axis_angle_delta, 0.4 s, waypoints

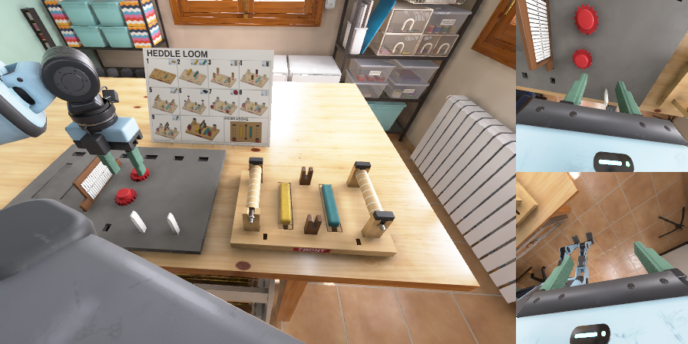R 326 -378 270, 0 0 -100, 0 -100 0, 110. L 348 447 131, 0 0 -100, 34 -94 0, 52. Base. Head 24 45. Camera 145 33 473, 65 29 -71, 40 -91 0

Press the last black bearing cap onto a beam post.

right position: 0.0 0.0 0.0; rotation: -0.90 0.43 0.02 0.1
left position: -9.1 12.5 -0.6; rotation: 0.77 0.63 0.11 0.3
base: 0.0 0.0 0.0
